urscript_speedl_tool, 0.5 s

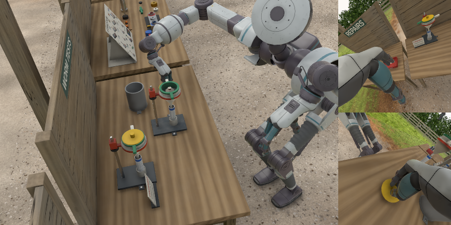R -138 1179 1591, 0 100 -1, 56 0 -83, 8, tips 21 43 153, 33 70 155, 9 72 154. L 291 852 789, 0 100 0, 88 0 48, 119, tips 21 14 152, 30 -130 154, 6 -130 154. Base. Camera 1219, -7 66 75, 99 10 0

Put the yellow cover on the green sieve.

speedl(in_tool([0.000, 0.000, -0.045, 0.00, 0.00, 0.00]), a=5) # right
rq_move(255) # right
set_thumb([0.000, 0.000, 0.000]) # right
set_index([0.000, 0.000, 0.000]) # right
set_middle([0.000, 0.000, 0.000]) # right
speedl(in_tool([0.000, 0.000, 0.000, 0.00, 0.00, 0.00]), a=5) # left
rq_move(0) # left
set_thumb([0.000, 0.000, 0.000]) # left
set_index([0.000, 0.000, 0.000]) # left
set_middle([0.000, 0.000, 0.000]) # left
set_base([0.000, 0.000, 0.000])
